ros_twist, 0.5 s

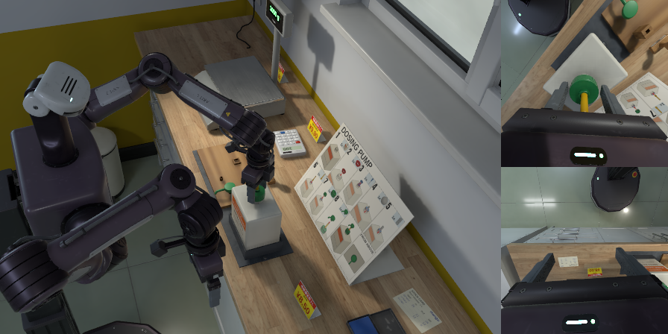R 265 -357 1288, 0 0 -100, 0 100 0, 110. L 547 -32 1122, 1 0 -100, 81 58 0, 58. Base. Camera 71 -966 2248, 31 64 -70, 91 -41 3

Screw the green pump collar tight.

right_twist: {linear: {x: 0.000, y: 0.000, z: 0.000}, angular: {x: 0.00, y: 0.00, z: 0.00}}
right_gripper: {position: 0.110}
left_twist: {linear: {x: 0.000, y: 0.000, z: 0.000}, angular: {x: 0.00, y: 0.01, z: 0.33}}
left_gripper: {position: 0.042}
cmd_vel: {linear: {x: 0.000, y: 0.000}, angular: {z: 0.000}}
